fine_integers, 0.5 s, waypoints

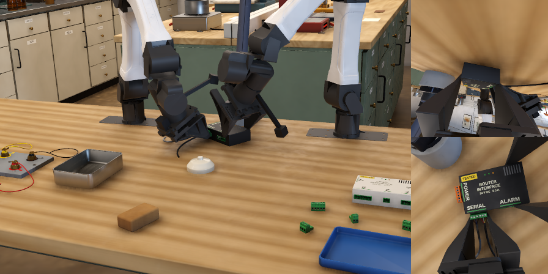R 177 -49 19, -37 24 -90, 56 83 -1, 30. L 178 41 31, -37 -57 -74, 83 -55 1, 70. Camera 1512 430 479, -89 -32 -32, -32 95 -4
17736,-4876,1881,-7985,-25758,-1747,2960,17771,4086,3070,23287,12495,-9004,6962

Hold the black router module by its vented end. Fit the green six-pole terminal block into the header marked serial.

18103,-5023,1899,-7619,-25808,-1622,2005,17927,3931,3132,23018,12812,-9188,5939
